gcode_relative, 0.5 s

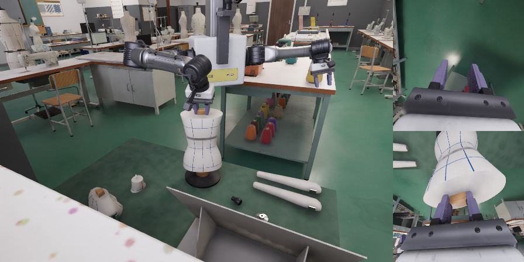R 548 -225 329, -29 15 -95, -46 -89 0, 32. L 403 422 334, 25 13 -96, -44 -86 -24, 43. Base. Camera 1317 -409 647, -87 18 -46, 22 98 -3

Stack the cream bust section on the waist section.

T1 G91 G1 X-0.7 Y0.2 Z-9.2 A0.0 B0.0 C0.0 S0.1
